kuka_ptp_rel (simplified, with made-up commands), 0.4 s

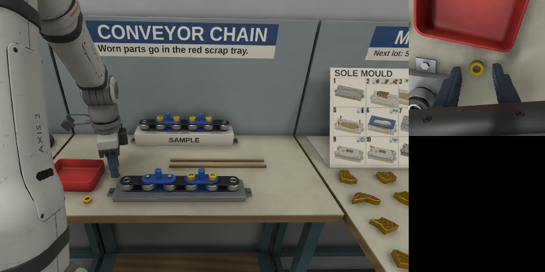R joints -7 18 121 0 40 81, 487 56 29, 0 0 -100, 96 28 1, 38. Torso joints 422. Camera -73 -183 457, 87 -1 -50, 0 -100 2

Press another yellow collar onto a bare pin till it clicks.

PTP_REL {A1 -0.12, A2 1.66, A3 0.32, A4 -0.29, A5 -1.76, A6 0.31}
GRIP(1.1)
